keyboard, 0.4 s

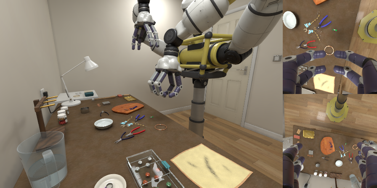R 28 -128 1104, 0 100 1, 60 0 -80, 202, tips 29 -117 235, 29 116 235, -29 116 235, -29 -116 235. L 128 202 750, -17 98 -11, 83 20 52, 26, tips 29 26 211, 29 -26 210, -29 -26 210, -29 26 210. Camera 381, -1 24 97, 100 2 0

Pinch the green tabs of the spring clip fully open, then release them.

L> a33 f58 w50 k6 e8 l3
